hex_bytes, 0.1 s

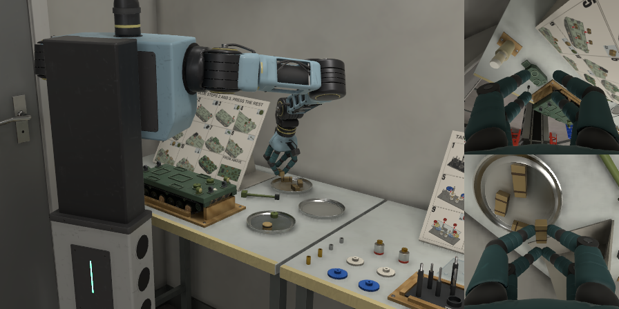R 148 605 1768, -12 95 29, -92 0 -40, 11, tips 18 -14 131, 19 13 130, -19 7 129, -19 -7 129. L -269 468 1962, 1 97 -24, 100 0 2, 30, tips 19 23 131, 19 -23 131, -19 -23 131, -19 23 131. Base. Camera 1449, 0 30 95, 100 0 0

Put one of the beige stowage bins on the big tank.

7BC8516EC800800800FFF800800800800800800800800800800800800800800800800800800BC8800800800800800800800800800800800800800800800
